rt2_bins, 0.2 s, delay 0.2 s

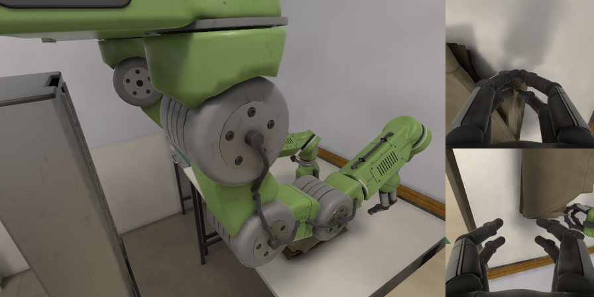R 610 -141 199, 10 24 -97, 1 97 24, 55, tips 18 -35 147, 18 36 146, -18 35 147, -18 -35 147. L 675 119 62, 22 8 -97, 97 -7 22, 0, tips 18 4 146, 18 -6 146, -18 -17 145, -18 -1 143. Base. Camera -40 -415 684, 44 78 -44, 85 -52 -6

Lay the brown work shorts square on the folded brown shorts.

0 128 128 128 128 128 128 144 128 128 128 128 128 128 128 128 128 128 128 128 128 127 129 127 125 127 196 128 130 128 128 128 128 128 128 128 128 127 128 128 128 128
